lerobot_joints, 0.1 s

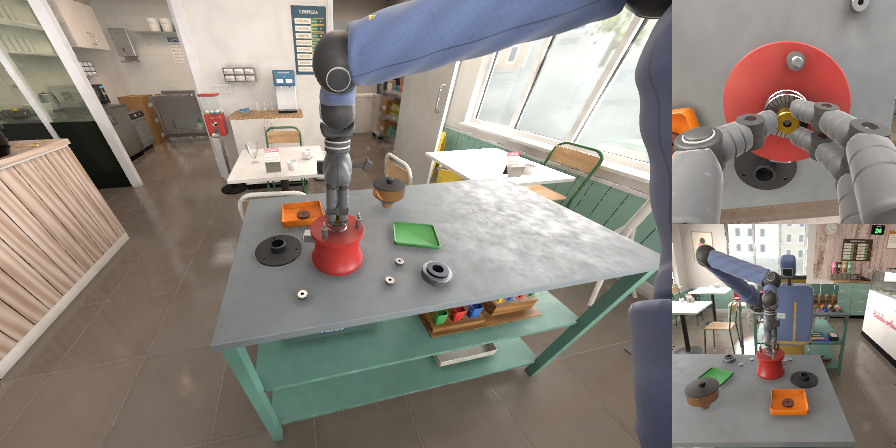R joints 134 27 -117 113 -70 33 1, 670 -82 1000, 0 0 -100, -99 12 0, 10, tips 0 -17 176, 15 15 177, -15 16 177. Torso joints 501. Camera 144 -15 1335, 82 -10 -57, -12 -99 0
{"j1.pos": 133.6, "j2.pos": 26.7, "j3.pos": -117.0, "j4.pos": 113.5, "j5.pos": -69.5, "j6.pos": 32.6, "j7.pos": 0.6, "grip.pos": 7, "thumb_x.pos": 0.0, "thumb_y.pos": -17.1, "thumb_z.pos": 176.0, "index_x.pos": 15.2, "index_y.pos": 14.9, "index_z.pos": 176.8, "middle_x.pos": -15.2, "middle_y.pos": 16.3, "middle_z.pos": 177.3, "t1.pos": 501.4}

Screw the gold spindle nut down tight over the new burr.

{"j1.pos": 132.2, "j2.pos": 27.3, "j3.pos": -115.0, "j4.pos": 113.5, "j5.pos": -71.5, "j6.pos": 31.9, "j7.pos": 23.8, "grip.pos": 0, "thumb_x.pos": 0.0, "thumb_y.pos": 5.8, "thumb_z.pos": 164.8, "index_x.pos": 15.2, "index_y.pos": 0.4, "index_z.pos": 170.9, "middle_x.pos": -15.2, "middle_y.pos": -1.1, "middle_z.pos": 169.9, "t1.pos": 502.4}
